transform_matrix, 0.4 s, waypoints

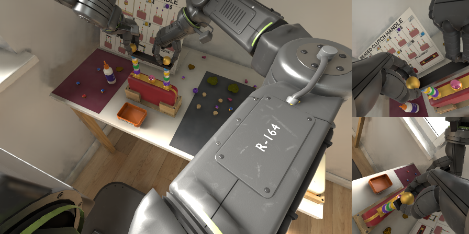R 531 -36 257, 0 0 -100, -39 92 0, 19, tips 13 25 104, 20 58 105, 5 55 104, -9 35 47, -18 35 43. L 529 86 257, -1 0 -100, -98 -19 1, 20, tips 12 -22 104, 20 -54 106, 5 -54 105, -9 -36 47, -18 -35 43. Base. Camera 150 -220 644, 47 17 -87, 41 -91 4
right matrix: -0.922 -0.387 0.004 0.531 -0.387 0.922 -0.001 -0.036 -0.003 -0.003 -1.000 0.257; gripper: 0.019; thumb: 0.013 0.025 0.104; index: 0.020 0.058 0.105; middle: 0.005 0.055 0.104; ring: -0.009 0.035 0.047; little: -0.018 0.035 0.043
left matrix: 0.188 -0.982 -0.005 0.529 -0.982 -0.188 -0.005 0.086 0.004 0.006 -1.000 0.257; gripper: 0.020; thumb: 0.012 -0.022 0.104; index: 0.020 -0.054 0.106; middle: 0.005 -0.054 0.105; ring: -0.009 -0.036 0.047; little: -0.018 -0.035 0.043
base: 0.000 0.000 0.000

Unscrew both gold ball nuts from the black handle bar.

right matrix: -0.914 0.406 0.005 0.530 0.406 0.914 -0.007 -0.036 -0.007 -0.005 -1.000 0.257; gripper: 0.029; thumb: 0.013 0.019 0.104; index: 0.020 0.064 0.105; middle: 0.005 0.061 0.105; ring: -0.009 0.034 0.049; little: -0.018 0.035 0.044
left matrix: -0.587 -0.810 -0.010 0.529 -0.810 0.587 0.004 0.086 0.003 0.010 -1.000 0.256; gripper: 0.029; thumb: 0.013 -0.017 0.104; index: 0.020 -0.060 0.106; middle: 0.005 -0.060 0.105; ring: -0.009 -0.035 0.047; little: -0.018 -0.035 0.044
